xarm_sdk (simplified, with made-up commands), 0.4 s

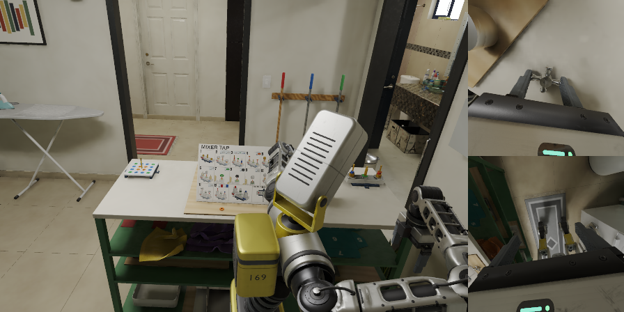R 405 7 263, 0 0 -100, 0 -100 0, 110. L 321 656 26, 0 0 -100, 86 52 0, 55. Base. Camera -187 -660 927, 7 89 -44, 100 -6 3
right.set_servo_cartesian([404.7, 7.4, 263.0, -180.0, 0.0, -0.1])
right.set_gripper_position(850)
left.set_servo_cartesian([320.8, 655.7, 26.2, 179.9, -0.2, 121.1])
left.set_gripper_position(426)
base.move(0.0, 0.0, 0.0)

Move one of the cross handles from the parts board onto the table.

right.set_servo_cartesian([404.5, 7.4, 263.0, -180.0, 0.0, -0.1])
left.set_servo_cartesian([321.1, 656.5, 14.2, 179.8, -0.2, 121.1])
left.set_gripper_position(364)
